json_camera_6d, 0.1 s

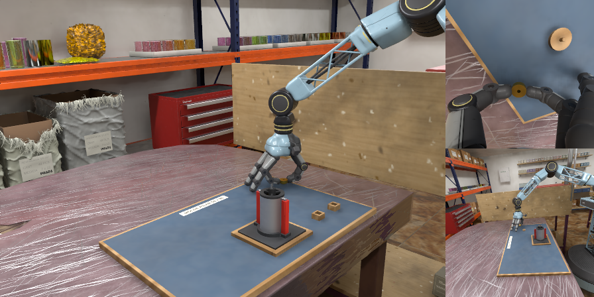R 203 115 1323, 3 96 29, -97 10 -22, 23, tips 0 -26 157, 30 115 164, 0 20 159, -30 114 166. Base. Camera 523, -3 -96 -29
{"arm": {"position": [0.203, 0.115, 1.323], "rotation": [0.235, 0.273, -0.933, -0.971, 0.099, -0.216], "gripper": 0.023, "thumb": [0.000, -0.026, 0.157], "index": [0.030, 0.115, 0.164], "middle": [0.000, 0.020, 0.159], "ring": [-0.030, 0.114, 0.166]}, "base": [0.000, 0.000, 0.000]}

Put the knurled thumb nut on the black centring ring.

{"arm": {"position": [0.201, 0.089, 1.308], "rotation": [0.336, 0.262, -0.905, -0.941, 0.139, -0.309], "gripper": 0.008, "thumb": [0.000, -0.020, 0.155], "index": [0.030, 0.107, 0.169], "middle": [0.000, 0.013, 0.157], "ring": [-0.030, 0.107, 0.171]}, "base": [0.000, 0.000, 0.000]}
